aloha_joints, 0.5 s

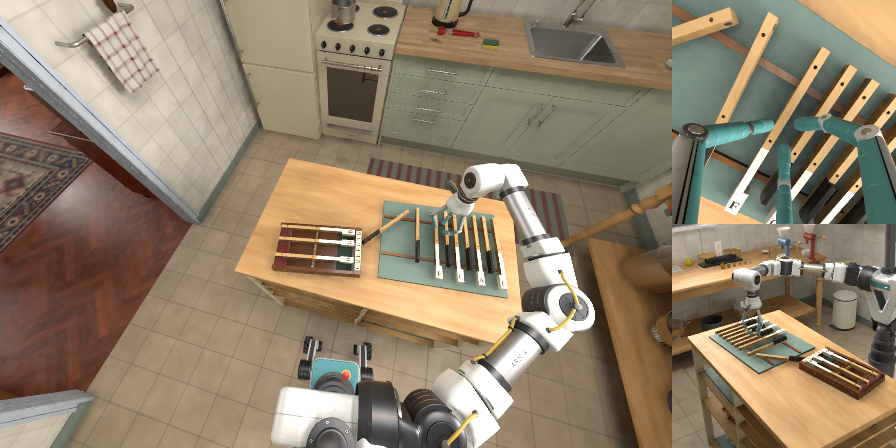R joints 110 53 -94 69 -86 97 -71, 656 -363 85, 0 1 -100, -6 -100 -1, 27, tips 0 -20 199, 17 10 200, -17 10 200. Torso joints 225. Base. Camera 186 -2 908, 47 5 -88, 10 -99 -1
[1.919, 0.921, -1.637, 1.197, -1.495, 1.687, -1.233, 0.15, 0.000, -0.020, 0.199, 0.017, 0.010, 0.200, -0.017, 0.010, 0.200, 0.225, 0.000, 0.000, 0.000]

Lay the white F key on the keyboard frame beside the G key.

[1.923, 0.926, -1.659, 1.201, -1.491, 1.666, -1.237, 0.15, 0.000, -0.021, 0.199, 0.017, 0.010, 0.199, -0.017, 0.010, 0.200, 0.224, 0.000, 0.000, 0.000]
